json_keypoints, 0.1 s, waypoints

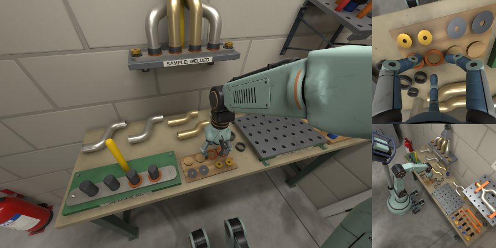R 385 2 815, 1 0 -100, 64 77 1, 53, tips 0 -35 147, 30 17 147, -30 17 146. Base. Head -14 45. Camera 98 190 1281, 69 -18 -70, -25 -97 0
{"arm": {"points": [383.9, 2.3, 934.8, 361.5, -25.8, 814.6, 408.1, 30.6, 815.0], "thumb": [0.0, -35.2, 146.8], "index": [29.8, 17.2, 146.5], "middle": [-29.7, 17.1, 146.5]}, "base": [0.0, 0.0, 0.000], "head": [-0.251, 0.779]}

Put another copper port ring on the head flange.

{"arm": {"points": [383.9, 2.3, 931.3, 361.3, -26.0, 811.2, 408.3, 30.8, 811.5], "thumb": [0.0, -35.3, 146.9], "index": [29.6, 17.3, 146.9], "middle": [-29.8, 17.4, 146.5]}, "base": [0.1, -0.1, 0.000]}
